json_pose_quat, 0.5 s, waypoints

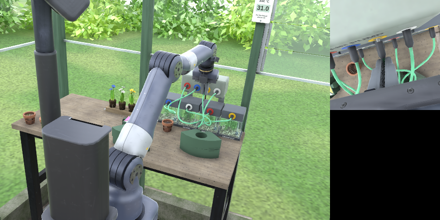R 691 -108 240, 30 0 -95, -1 -100 0, 4. Base. Camera -678 -376 746, 87 29 -41, 35 -94 7
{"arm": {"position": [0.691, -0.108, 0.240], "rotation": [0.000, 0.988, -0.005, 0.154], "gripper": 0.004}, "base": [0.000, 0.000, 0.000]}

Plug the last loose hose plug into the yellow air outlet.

{"arm": {"position": [0.711, -0.109, 0.242], "rotation": [0.001, 0.987, -0.005, 0.163], "gripper": 0.000}}
